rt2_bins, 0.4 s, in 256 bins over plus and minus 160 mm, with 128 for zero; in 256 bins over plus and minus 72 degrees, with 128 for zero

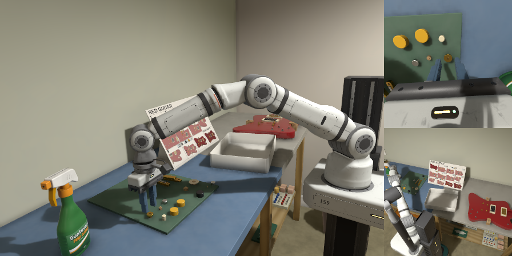R 599 -459 54, 0 0 -100, 99 14 0, 30. Base. Camera 1070 126 501, -74 -62 -26, -63 78 -5

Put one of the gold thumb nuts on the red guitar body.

0 128 128 112 128 128 128 186 128 128 128
